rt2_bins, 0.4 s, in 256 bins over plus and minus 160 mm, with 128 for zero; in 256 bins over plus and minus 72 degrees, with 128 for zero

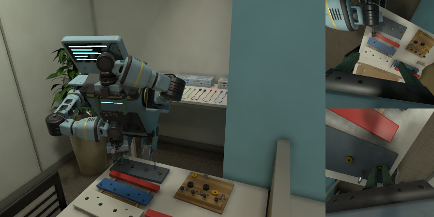R 338 92 779, -8 -4 -100, 44 -90 0, 15. L 476 166 1146, 0 0 -100, 0 100 0, 110. Base. Camera 1349 655 1547, -88 -27 -38, -27 96 -5

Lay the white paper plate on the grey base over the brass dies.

0 129 128 147 128 128 128 140 153 149 94 128 128 149 138 128 128 128
